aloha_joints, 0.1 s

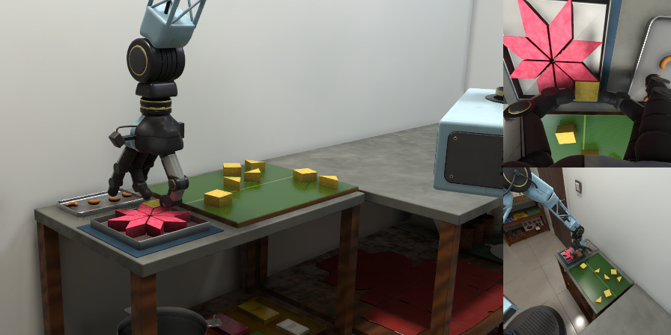R joints -2 49 -11 102 16 28 2, 732 -69 814, 3 -1 -100, 93 -37 3, 40, tips 0 -33 158, 30 107 170, 0 30 161, -30 108 170. Torso joints 535. Camera 99 906 1174, 39 -89 -24, -91 -41 2
[-0.043, 0.861, -0.189, 1.780, 0.288, 0.496, 0.043, 0.26, 0.000, -0.033, 0.158, 0.030, 0.107, 0.170, 0.000, 0.030, 0.161, -0.030, 0.108, 0.170, 0.535]

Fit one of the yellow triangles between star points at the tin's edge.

[-0.043, 0.861, -0.189, 1.780, 0.288, 0.496, 0.043, 0.27, 0.000, -0.034, 0.158, 0.030, 0.121, 0.160, 0.000, 0.031, 0.160, -0.030, 0.122, 0.160, 0.535]
